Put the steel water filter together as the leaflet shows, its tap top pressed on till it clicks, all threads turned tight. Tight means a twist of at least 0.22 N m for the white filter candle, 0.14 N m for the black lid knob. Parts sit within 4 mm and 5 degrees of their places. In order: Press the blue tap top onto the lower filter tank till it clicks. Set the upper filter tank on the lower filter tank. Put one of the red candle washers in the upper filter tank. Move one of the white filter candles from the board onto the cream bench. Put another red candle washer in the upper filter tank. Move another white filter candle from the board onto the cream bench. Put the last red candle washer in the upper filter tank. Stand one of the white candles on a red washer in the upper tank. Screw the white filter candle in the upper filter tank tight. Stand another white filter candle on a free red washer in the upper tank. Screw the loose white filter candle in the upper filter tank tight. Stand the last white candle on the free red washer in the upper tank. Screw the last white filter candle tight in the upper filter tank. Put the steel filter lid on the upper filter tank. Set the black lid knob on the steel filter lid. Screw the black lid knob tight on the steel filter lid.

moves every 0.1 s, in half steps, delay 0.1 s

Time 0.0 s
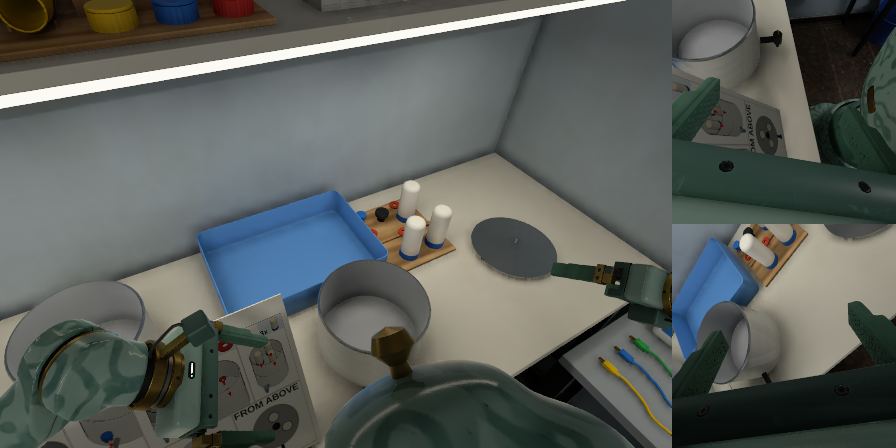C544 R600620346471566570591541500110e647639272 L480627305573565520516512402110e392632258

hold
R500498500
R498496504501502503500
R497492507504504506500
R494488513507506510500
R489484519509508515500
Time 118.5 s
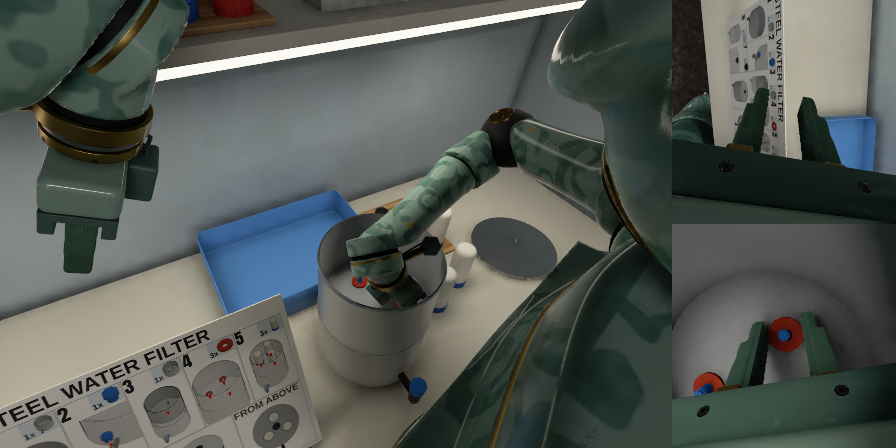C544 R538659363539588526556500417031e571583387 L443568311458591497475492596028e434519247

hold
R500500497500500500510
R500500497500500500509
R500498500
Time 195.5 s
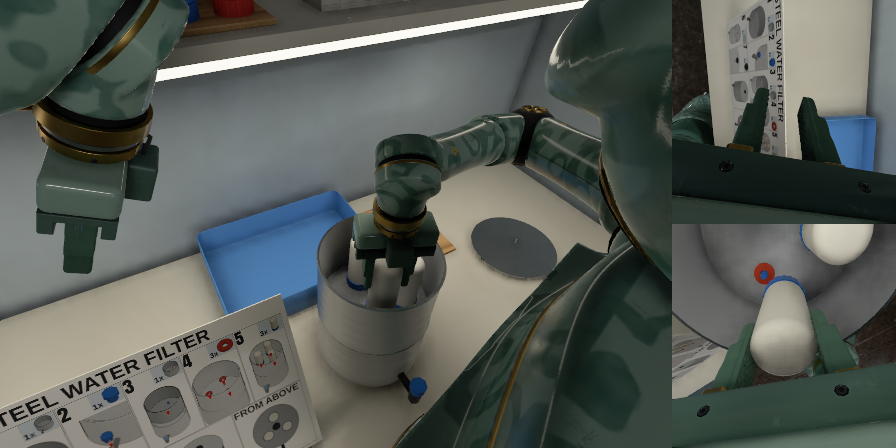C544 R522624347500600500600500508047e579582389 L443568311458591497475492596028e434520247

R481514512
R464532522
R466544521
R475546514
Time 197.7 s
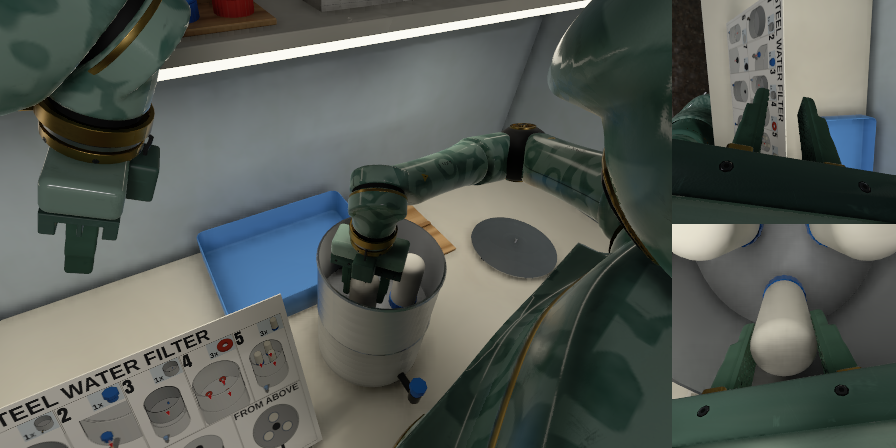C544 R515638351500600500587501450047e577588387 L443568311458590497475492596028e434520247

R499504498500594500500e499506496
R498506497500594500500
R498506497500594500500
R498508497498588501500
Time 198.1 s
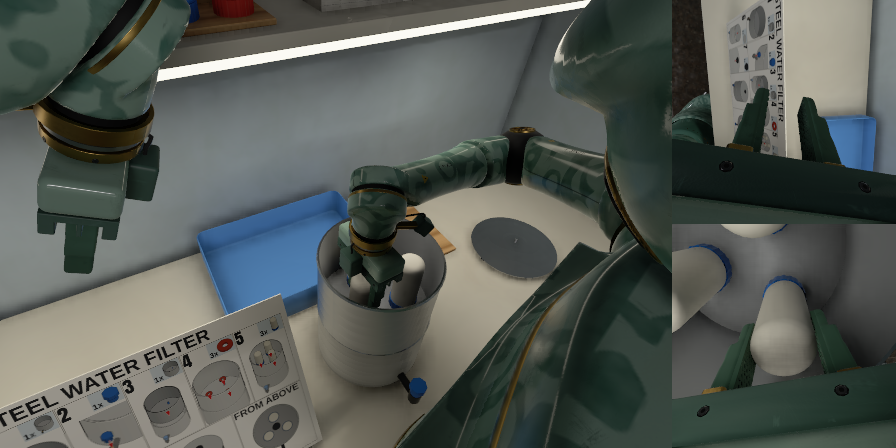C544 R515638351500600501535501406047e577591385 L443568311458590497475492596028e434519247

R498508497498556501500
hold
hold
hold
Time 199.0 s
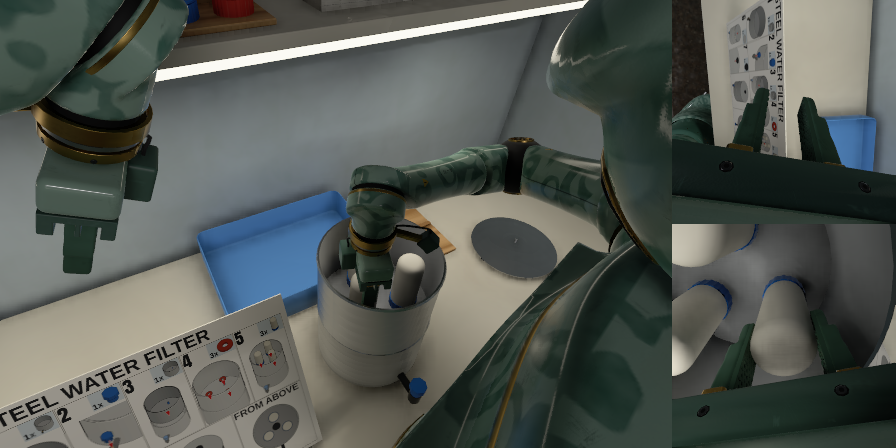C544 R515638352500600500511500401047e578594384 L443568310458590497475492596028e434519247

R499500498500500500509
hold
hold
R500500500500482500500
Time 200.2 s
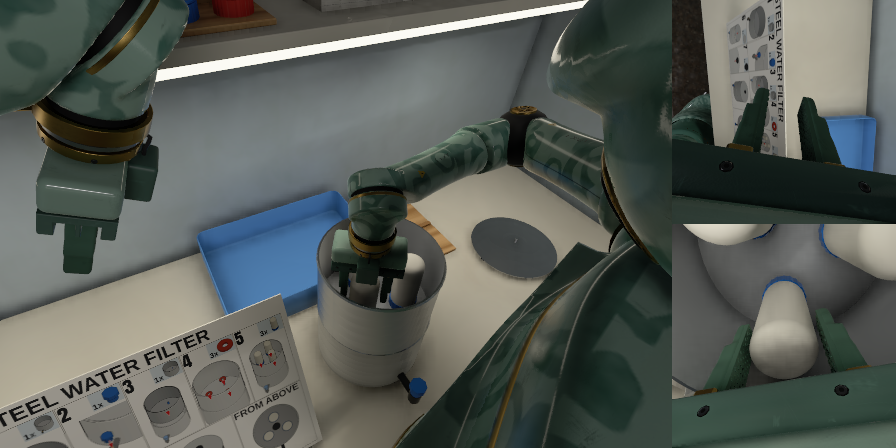C544 R514639351499600500600501507056e576580389 L443568311458590497475492596028e434519247

R502498499500382500500
R502498499500382500500
R502498499500382500500
R502498499500382500500
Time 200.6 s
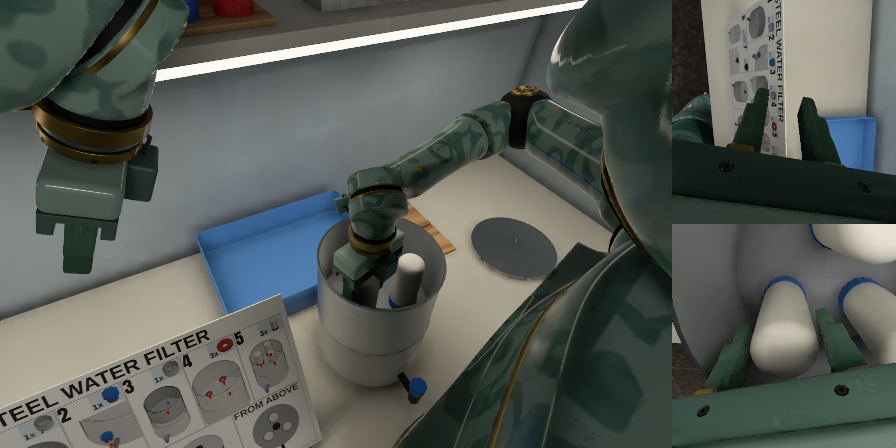C544 R515639351500600500558500582056e574573390 L443568311458590497475492596028e434519247

R500498500499382498500
R500498500499380498500
R501498502500380500500
R503498500498380501500
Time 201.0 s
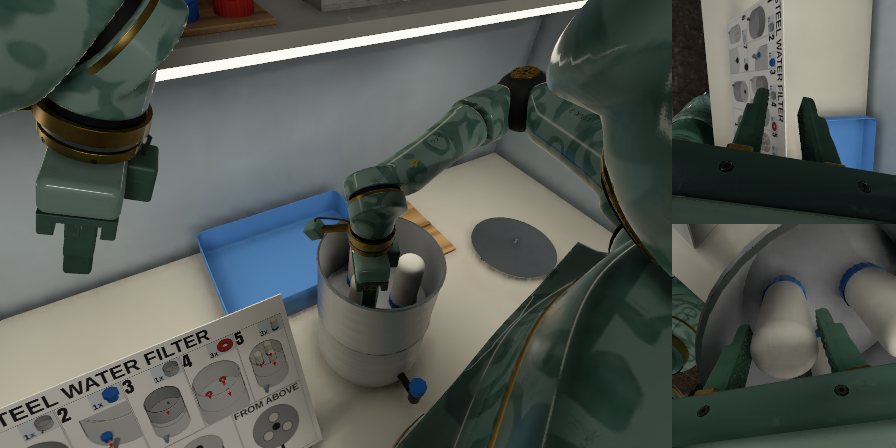C544 R515639351501600500473500596056e572565390 L443568311458591497475492596028e434519247

R502498499498382501500
R500498500500384500500
R500498500500382500500
R500498500500380500500
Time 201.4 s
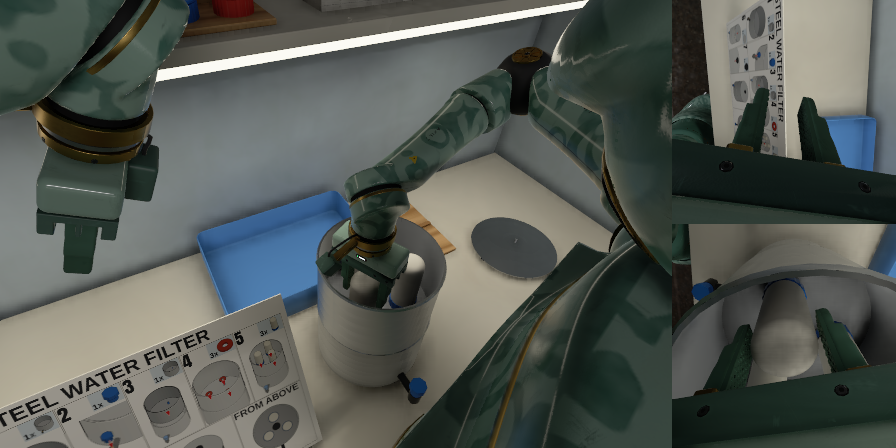C544 R515638351500600500408500540056e570559390 L443568311458590497475492596028e434519247

R502498499499382498500
R503498500499382498500
R501498502500380500500
R500498500500382500500
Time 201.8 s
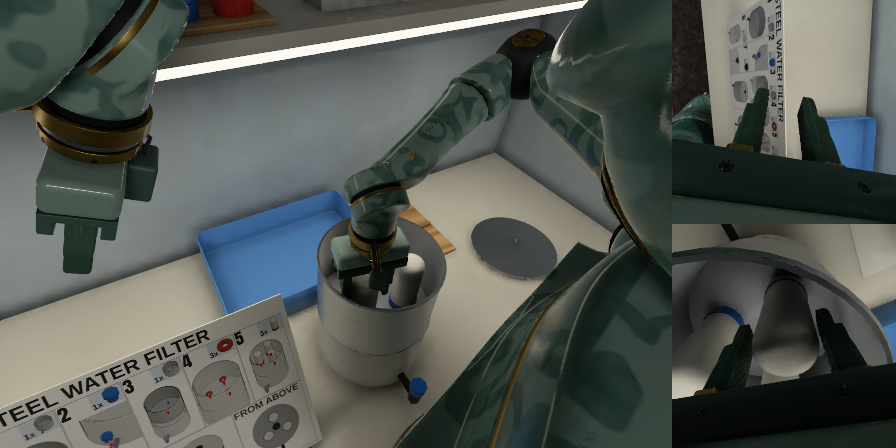C544 R515638351500600501411500454056e568552389 L443568311458590497475492596028e434519247

R500498500500382500500
R500498500500398500500
R500498500499444498500
R500498500500484500487
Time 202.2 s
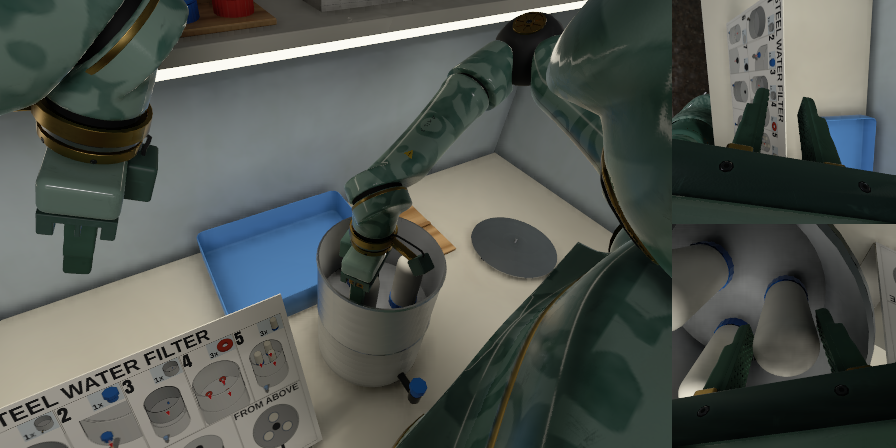C544 R514638351500600501460500408056e566548387 L443568310458590497475492596028e434519247

hold
hold
hold
R502500499500508500500
R502502499500522500500
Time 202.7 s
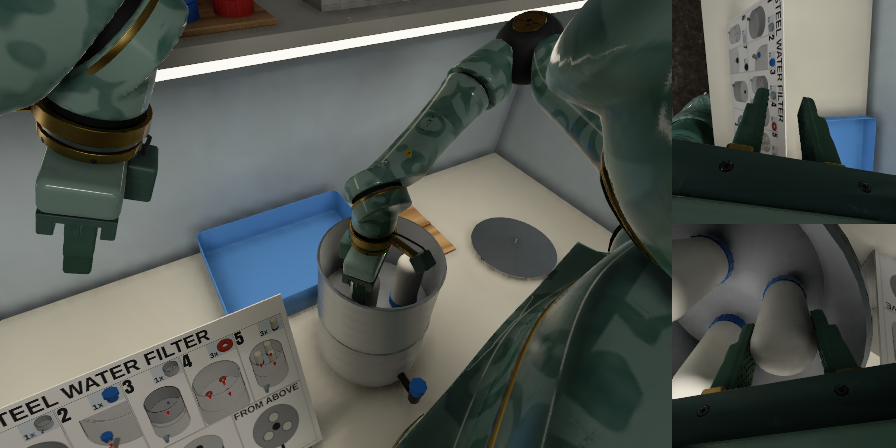C544 R514638351500600501460500408048e566548388 L443568311458591497475492596028e434519247

R502506499500546500500
R502508499500580500500
R502510499500606500500
R502510499500616500500
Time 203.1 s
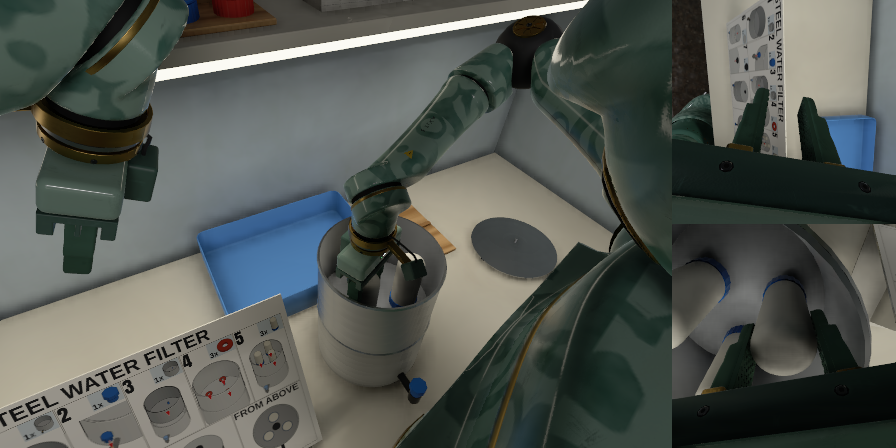C544 R514638351500600500424500434048e567551389 L443568310458590497475492596028e434519247

R500510497500620500500
R500510497500620500500
R500510497500620500500
R500510497500620500500
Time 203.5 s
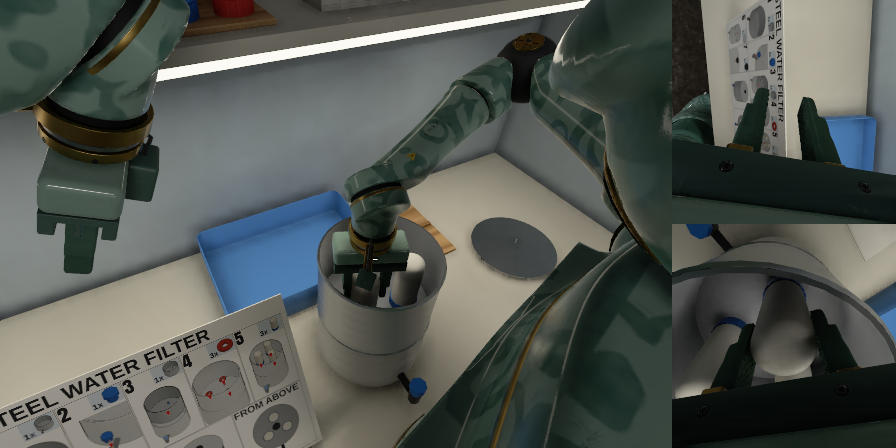C544 R515638352500600500401500516048e570558390 L443568311458590497475492596028e434520247

R500510497500620500500
R500510497500620500500
R500510497500618500500
R499510496498618501500
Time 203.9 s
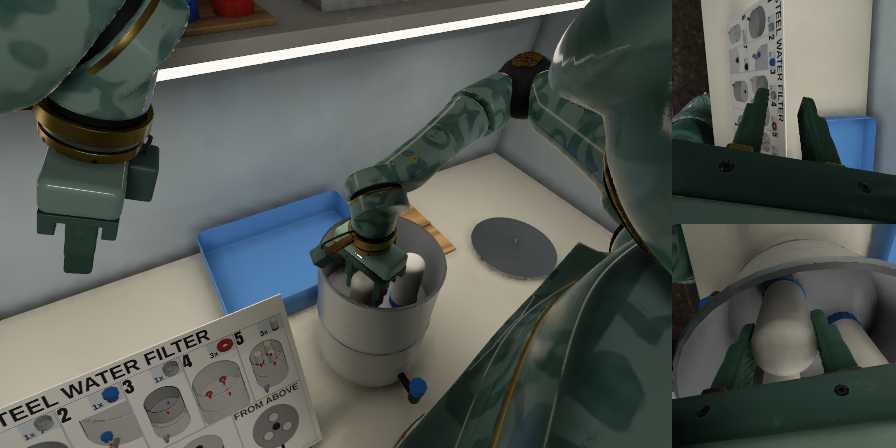C544 R515638352501600500450500587048e572564390 L443568311458590497475492596028e434520247

R499510496498618501500
R499510496498618501500
R499510496500620500500
R499510496500620500500
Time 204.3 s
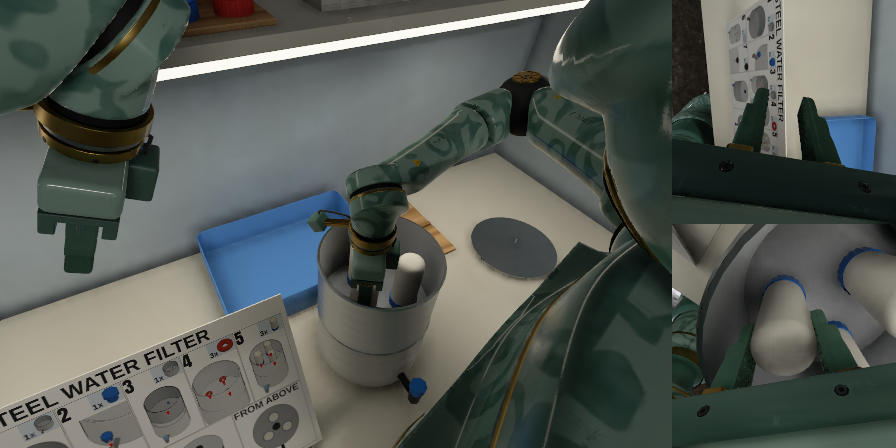C544 R515638352500600500534500594048e574572390 L443568311458590497475492596028e434520247

R498510497500618500500
R498510497500620500500
R496510495501620502500
R496510495501618502500
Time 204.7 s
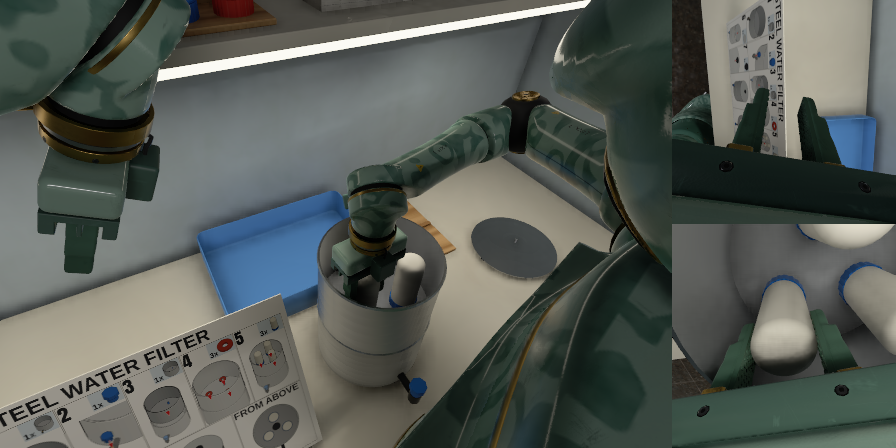C544 R515639352500600500594500533048e576579389 L443568311458590497475492596028e434519247

R496508495498618501500
R496508495498620501500
R496508495498618501500
R498508497498620501500
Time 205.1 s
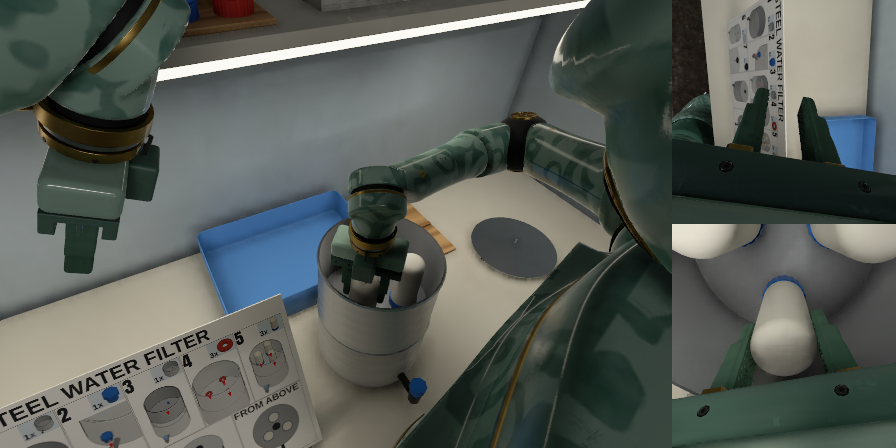C544 R515639352500600500586500448048e577587387 L443568311458590497475492596028e434519247

R498508497500618503500
R496508495500620503500
R496508495500602503500
R498508497498556501500
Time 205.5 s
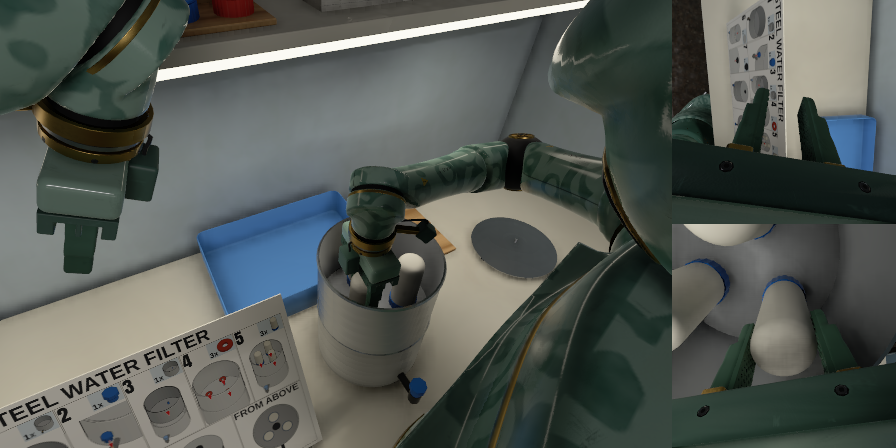C544 R515639352500600500516500401048e578595384 L443568311458590497475492596028e434519247

hold
hold
hold
R500500500500500500500
hold
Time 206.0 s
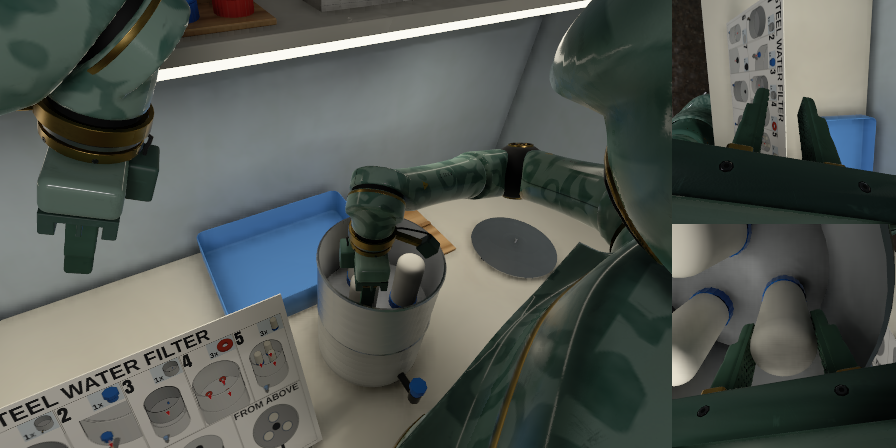C544 R515639352500600500501500400048e578595384 L443568310458590497475492596028e434520247

hold
hold
R500500500500500500510
R500500500500500500509
hold
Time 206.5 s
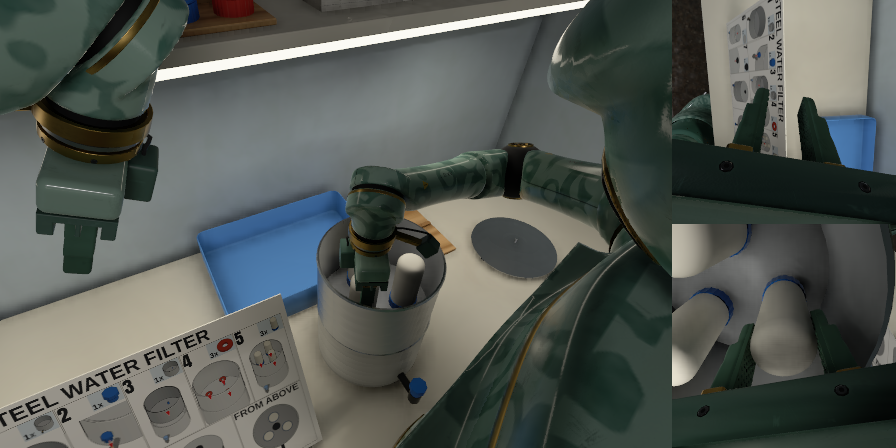C544 R515639352500600500501500400057e578595384 L443568310458591497475492596028e434519247

hold
R499500498500490500500
R499502498500450500500
R499506496500410500500
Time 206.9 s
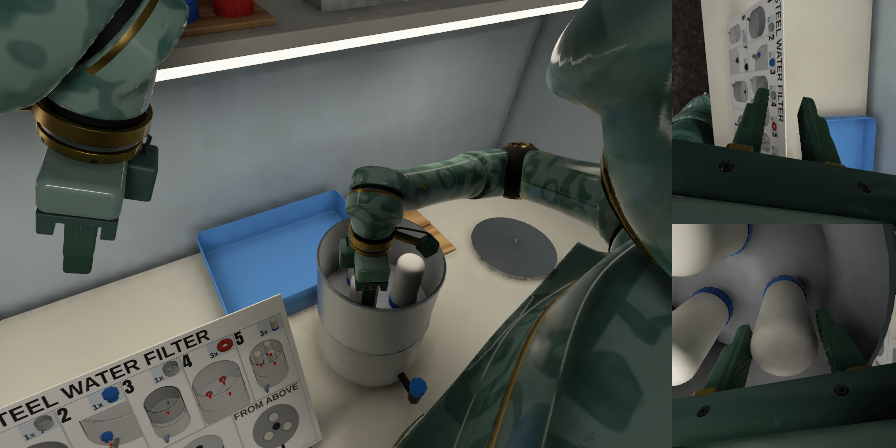C544 R515639352500600500509500400057e578594384 L443568311458590497475492596028e434519247

R500504497500392500500
R502500499500388500500
R503498500500388500500
R502498499500390500500
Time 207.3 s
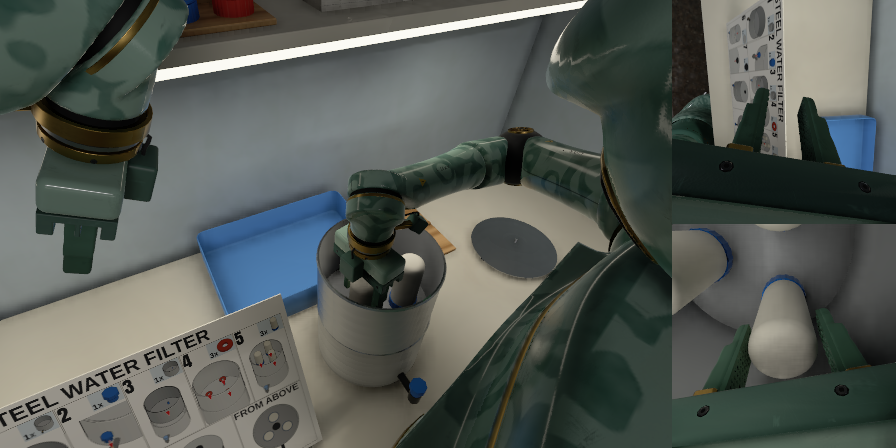C544 R515640351500600500578500437057e577587387 L443568311458590497475492596028e434519247

R500498500498390501500
R500498500500388500500
R502498499500390500500
R502498499500390500500
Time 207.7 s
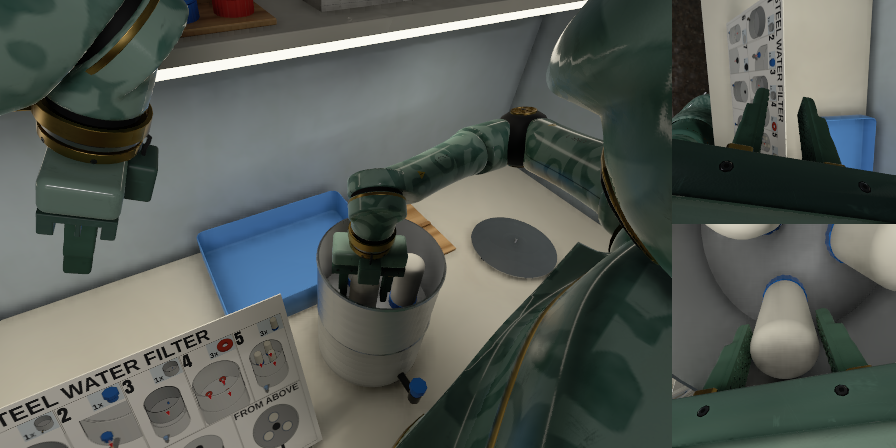C544 R514640351500600500599500515057e576579389 L443568311458590497475492596028e434519247

R500498500500390500500
R500498500500388500500
R502498499500388500500
R503498500500388500500
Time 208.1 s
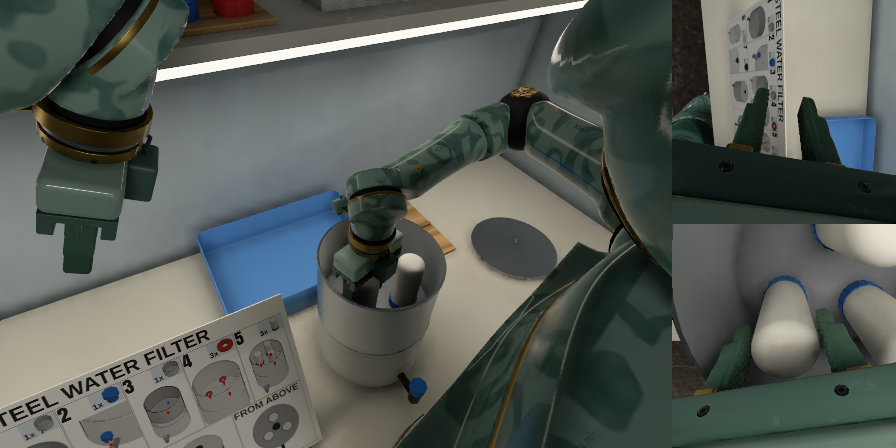C544 R514639351500600500555500583057e574572390 L443568311458590497475492596028e434519247

R501498502499390498500
R500498500499390498500
R500498500500388500500
R502498499498388501500
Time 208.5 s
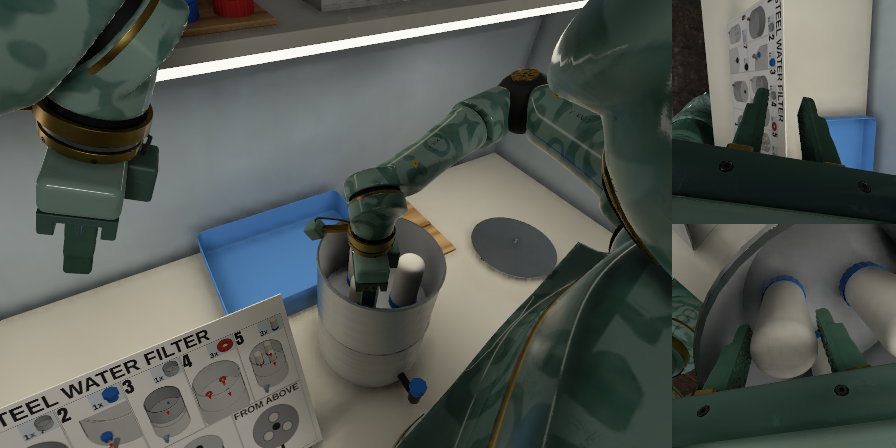C544 R514639351501600500476500597057e572565390 L443568311458590497475492596028e434519247

R502498499498388501500
R503498500500390500500
R501498502500390500500
R500498500499390498500
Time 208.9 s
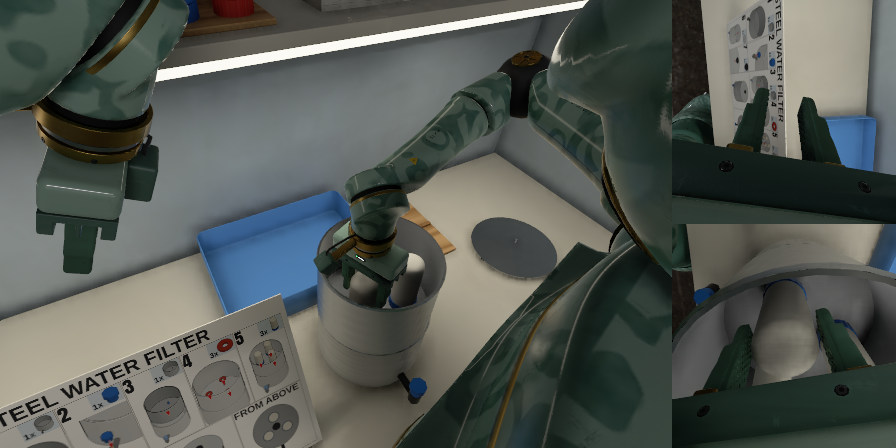C544 R515639351500600500412500547057e570559390 L443568311458590497475492596028e434519247

R500498500500390500500
R500498500500388500500
R502498499500388500500
R500498500499390498500
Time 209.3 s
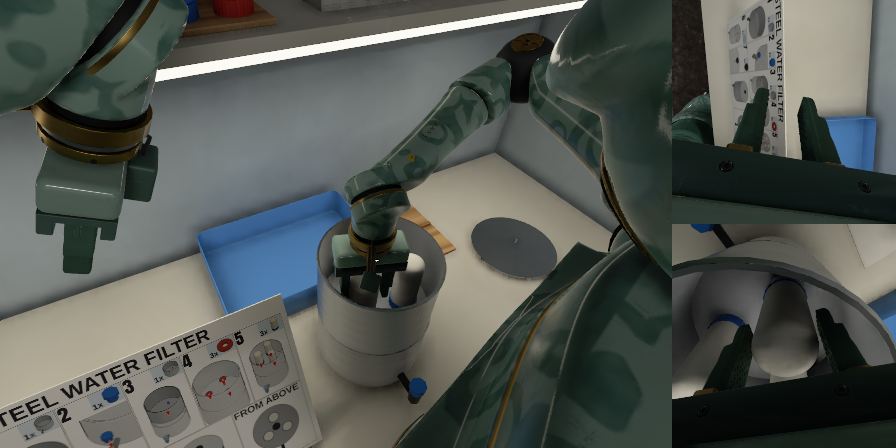C544 R515639351500600501406500467057e568553389 L443568311458590497475492596028e434519247

R500498500499388498500
R500498500500398500500
R502498499500440500500
R503498500500480500487
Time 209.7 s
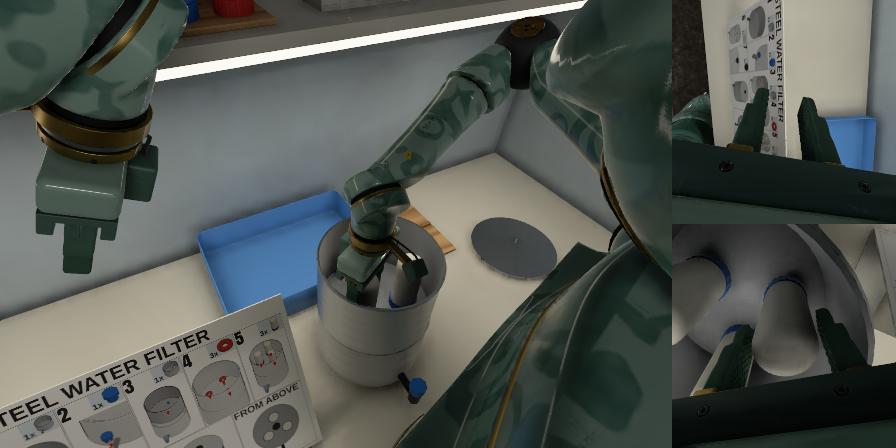C544 R514639351500600501454500411057e566548388 L443568311458591497475492596028e434519247

hold
hold
hold
R500500500500504500500
